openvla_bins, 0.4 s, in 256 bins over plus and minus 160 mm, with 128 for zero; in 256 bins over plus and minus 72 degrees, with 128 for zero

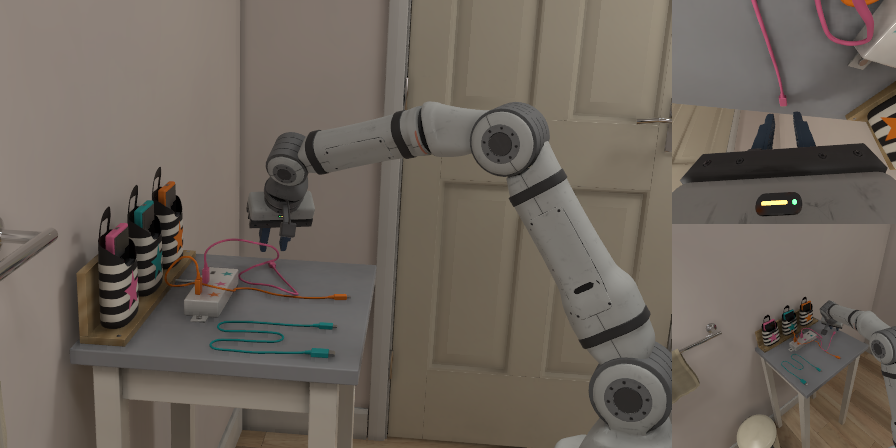R -115 36 1667, -18 64 75, -97 3 -26, 26. Base. Camera 1409, 3 -96 -28

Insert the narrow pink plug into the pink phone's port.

128 129 129 130 128 127 61 128 128 128
